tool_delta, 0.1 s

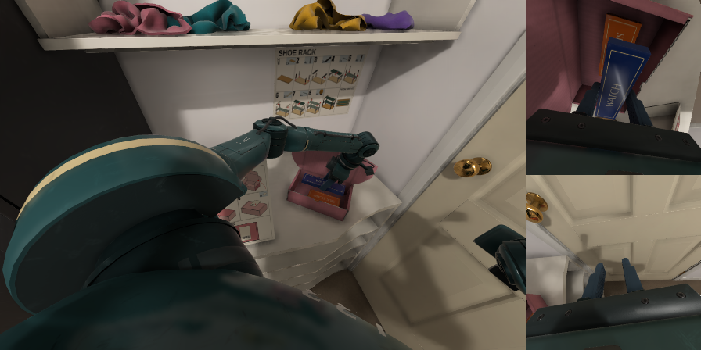R 476 335 134, 74 61 29, 36 0 -93, 30. L 241 479 485, -30 94 17, -44 2 -90, 45. Base. Head 55 42. Camera 1350, 0 67 74, 100 0 0

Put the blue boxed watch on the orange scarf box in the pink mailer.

R500499500 L522498549500500500495 B500500500 E499500
